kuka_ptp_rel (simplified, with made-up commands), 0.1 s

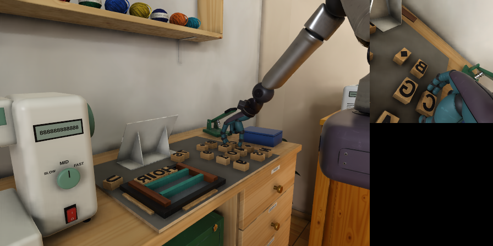R joints 60 61 34 95 -51 3 1, 551 -258 795, 0 0 -100, 100 -1 0, 52, tips 15 13 125, 24 80 125, 6 80 126, -10 40 66, -22 39 60. Torso joints 685. Base. Camera 63 521 1062, 69 -70 -20, -72 -70 -1

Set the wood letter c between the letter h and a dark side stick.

GRIP(42.1)
SET_thumb({thumb_x 0.0, thumb_y 2.6, thumb_z 0.0})
SET_index({index_x 0.0, index_y -2.6, index_z 0.0})
SET_middle({middle_x 0.0, middle_y -3.0, middle_z 0.0})
